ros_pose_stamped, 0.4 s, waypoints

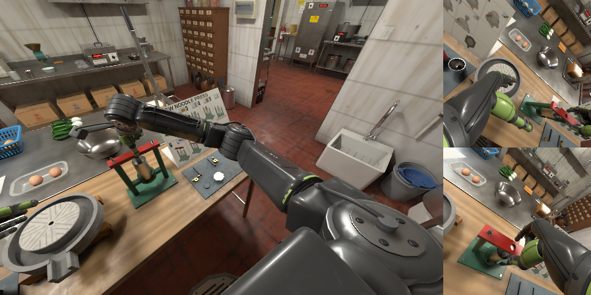R 596 18 229, 1 1 -100, 99 15 2, 21, tips 15 22 124, 15 70 126, 6 45 63, -10 43 56, -22 41 51. L 470 259 269, 44 -77 -46, -57 -64 51, 96, tips 15 12 123, 21 -106 124, 4 -106 125, -13 -107 122, -28 -104 102. Base. Camera 94 -42 606, 62 -39 -68, -53 -85 0
right_pose: {position: {x: 0.5961, y: 0.0178, z: 0.2293}, orientation: {x: 0.650, y: 0.760, z: 0.008, w: 0.002}}
right_gripper: {position: 0.0210}
right_thumb: {thumb_x: 0.0151, thumb_y: 0.0215, thumb_z: 0.1242}
right_index: {index_x: 0.0154, index_y: 0.0702, index_z: 0.1256}
right_middle: {middle_x: 0.0063, middle_y: 0.0448, middle_z: 0.0630}
right_ring: {ring_x: -0.0102, ring_y: 0.0432, ring_z: 0.0559}
right_little: {little_x: -0.0219, little_y: 0.0414, little_z: 0.0507}
left_pose: {position: {x: 0.4701, y: 0.2585, z: 0.2692}, orientation: {x: 0.835, y: -0.183, z: 0.348, w: 0.384}}
left_gripper: {position: 0.0960}
left_thumb: {thumb_x: 0.0151, thumb_y: 0.0120, thumb_z: 0.1231}
left_index: {index_x: 0.0211, index_y: -0.1057, index_z: 0.1242}
left_middle: {middle_x: 0.0040, middle_y: -0.1062, middle_z: 0.1253}
left_ring: {ring_x: -0.0126, ring_y: -0.1069, ring_z: 0.1215}
left_little: {little_x: -0.0281, little_y: -0.1044, little_z: 0.1022}
base: {forward: 0.0000, left: 0.0000, turn_left: 0.000}

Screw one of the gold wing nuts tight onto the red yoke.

right_pose: {position: {x: 0.5667, y: -0.0234, z: 0.2577}, orientation: {x: 0.650, y: 0.760, z: 0.007, w: 0.002}}
right_gripper: {position: 0.0370}
right_thumb: {thumb_x: 0.0149, thumb_y: 0.0109, thumb_z: 0.1243}
right_index: {index_x: 0.0152, index_y: 0.0822, index_z: 0.1258}
right_middle: {middle_x: 0.0063, middle_y: 0.0437, middle_z: 0.0731}
right_ring: {ring_x: -0.0101, ring_y: 0.0402, ring_z: 0.0651}
right_little: {little_x: -0.0214, little_y: 0.0400, little_z: 0.0577}
left_pose: {position: {x: 0.4703, y: 0.2587, z: 0.2691}, orientation: {x: 0.835, y: -0.183, z: 0.348, w: 0.384}}
